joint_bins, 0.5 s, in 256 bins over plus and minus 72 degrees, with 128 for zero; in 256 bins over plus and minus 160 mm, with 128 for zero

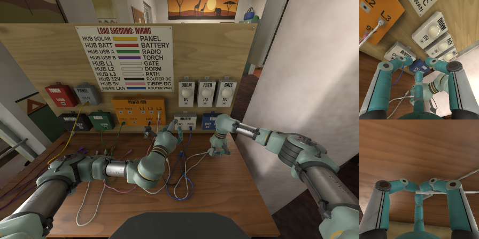R joints 74 32 -86 76 108 -99 1, 579 -215 16, 0 0 -100, 30 95 0, 10, tips 0 -13 131, 10 4 130, -13 7 132. L joints 62 30 -86 132 7 -100 -78, 544 22 259, 95 -30 0, -5 -17 98, 32, tips 0 24 146, 21 -12 146, -21 -12 147. Torso joints 360. Base. Head 0 36. Camera 115 -1 610, 81 0 -59, 0 -100 0

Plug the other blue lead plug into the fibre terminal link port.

138 144 121 174 135 120 156 0 128 128 128 128 128 128 128 128 128 128 128 128 128 128 128 128 58 128 128 128 128 128 128 128 128 128 128 128 128 128 128 128
